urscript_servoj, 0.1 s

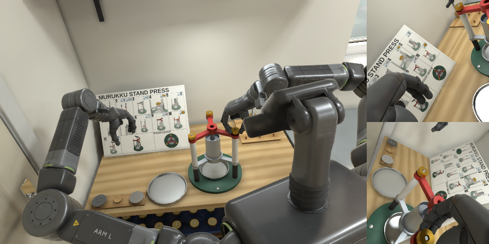R joints 126 46 -94 118 99 -62 29, 432 -77 250, 0 0 -100, 68 73 0, 19, tips 15 30 124, 23 64 125, 6 65 125, -10 43 55, -22 42 51. L joints 112 54 -80 78 109 -79 -22, 567 286 272, 0 0 -100, -65 76 0, 59, tips 15 -10 124, 24 -84 125, 7 -84 125, -10 -41 66, -21 -39 60. Torso joints 200. Base. Camera -173 287 794, 78 -23 -58, -36 -93 -11
servoj([2.2070, 0.8035, -1.6355, 2.0571, 1.7198, -1.0895, 0.5064]) # right
rq_move(203) # right
set_thumb([0.015, 0.030, 0.124]) # right
set_index([0.023, 0.064, 0.125]) # right
set_middle([0.006, 0.065, 0.125]) # right
set_ring([-0.010, 0.043, 0.055]) # right
set_little([-0.022, 0.042, 0.051]) # right
servoj([1.9619, 0.9487, -1.3952, 1.3677, 1.8962, -1.3718, -0.3899]) # left
rq_move(97) # left
set_thumb([0.015, -0.010, 0.124]) # left
set_index([0.024, -0.084, 0.125]) # left
set_middle([0.007, -0.084, 0.125]) # left
set_ring([-0.010, -0.041, 0.066]) # left
set_little([-0.021, -0.039, 0.060]) # left
set_torso([0.200])
set_base([0.000, 0.000, 0.0000])

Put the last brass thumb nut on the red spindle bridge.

servoj([2.3089, 0.7174, -1.7053, 2.1317, 1.5267, -1.2293, 1.1030]) # right
rq_move(243) # right
set_thumb([0.017, 0.044, 0.120]) # right
set_index([0.022, 0.057, 0.123]) # right
set_middle([0.006, 0.058, 0.123]) # right
set_ring([-0.010, 0.044, 0.055]) # right
servoj([1.9611, 0.9478, -1.3957, 1.3659, 1.8961, -1.3717, -0.3909]) # left
rq_move(98) # left
set_thumb([0.015, -0.009, 0.124]) # left
set_base([0.000, 0.000, 0.0002])
